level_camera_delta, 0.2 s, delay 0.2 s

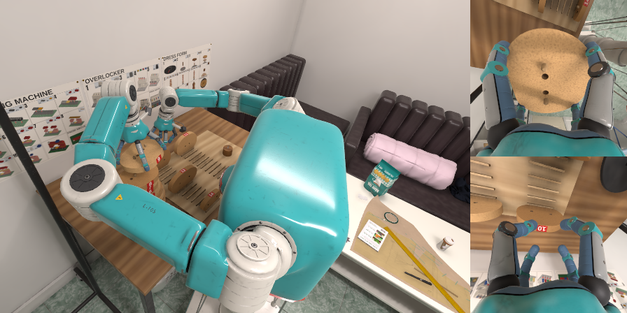R -229 705 878, -16 99 -5, -91 -16 -38, 51, tips 0 -32 123, 32 0 123, 0 33 123, -32 0 123. L -225 550 607, 15 99 4, 88 -15 46, 126, tips 0 71 123, 72 0 122, 0 -71 123, -68 0 124. Base. Camera 917, 9 65 76, 99 -13 0

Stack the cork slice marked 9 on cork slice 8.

R467535521502521483501t500500500i500500500m500500500r499500500 L490513486499527514487t500455502i432502495m501565495r567502491 B500500500
